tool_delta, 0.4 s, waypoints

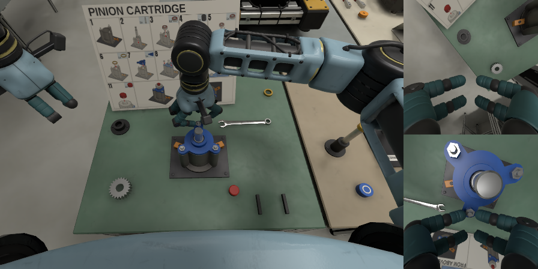R -15 441 296, 0 100 0, -95 0 -32, 12, tips 19 -14 109, 19 14 109, -19 12 108, -19 -13 108. L -294 328 244, 0 100 0, 81 0 -58, 14, tips 19 15 109, 19 -15 109, -19 -14 109, -19 14 109. Base. Camera 544, 0 87 49, 100 0 0

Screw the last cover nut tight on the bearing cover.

R504513501500499416501t500500500i500500500m500501501r500499501 L500500500500500500499t500500500i500500500m500501499r500499499
